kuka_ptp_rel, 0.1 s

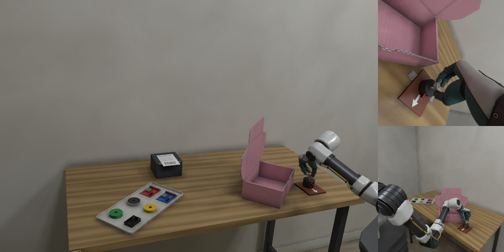R joints 25 15 89 -13 -79 5, 541 -417 872, -10 -36 -93, 96 -27 0, 16, tips 15 31 124, 23 64 126, 6 60 125, -11 43 56, -22 42 51. Torso joints 342. Base. Camera -51 903 1510, 68 -66 -32, -69 -72 4

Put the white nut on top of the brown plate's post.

PTP_REL {A1 -0.15, A2 0.22, A3 0.12, A4 0.21, A5 0.01, A6 0.04}
GRIP(0.5)
